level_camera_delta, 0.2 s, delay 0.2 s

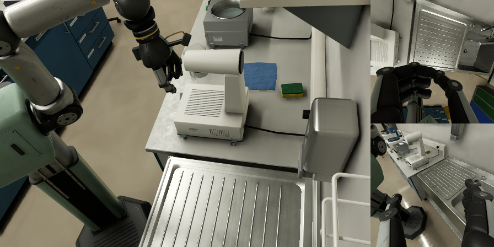R -611 642 115, 68 45 58, 64 2 -77, 126, tips 0 -75 145, 23 74 147, 0 74 147, -23 74 147. L -136 538 561, 17 96 -21, -14 -19 -97, 0, tips 0 -1 145, 23 -8 111, 0 -10 113, -23 -8 111. Camera 1997, -14 77 62, 98 18 0

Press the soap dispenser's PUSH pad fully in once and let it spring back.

R500500500500500500500 L510506496499500498500t500502499i500497497m500498496r500497497
